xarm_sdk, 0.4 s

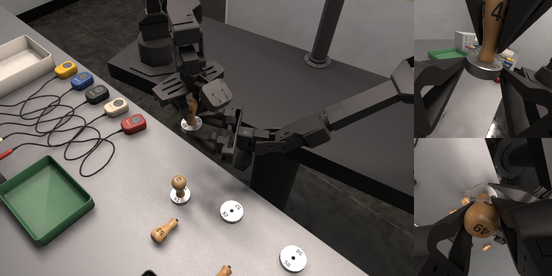R 370 -119 213, 1 1 -100, -93 36 0, 26. L 368 -114 173, 34 -94 -2, -94 -34 -2, 49. Camera 796 194 756, -54 -35 -76, -53 85 -1
right.set_servo_cartesian([370.4, -119.5, 212.5, -179.8, 0.6, -111.2])
right.set_gripper_position(329)
left.set_servo_cartesian([368.4, -114.1, 173.2, -125.7, -88.5, -124.3])
left.set_gripper_position(625)

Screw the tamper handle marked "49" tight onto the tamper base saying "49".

right.set_servo_cartesian([371.4, -120.4, 212.5, -180.2, 0.6, -162.2])
right.set_gripper_position(195)
left.set_servo_cartesian([368.0, -114.4, 173.3, -137.1, -88.8, -113.0])
left.set_gripper_position(495)
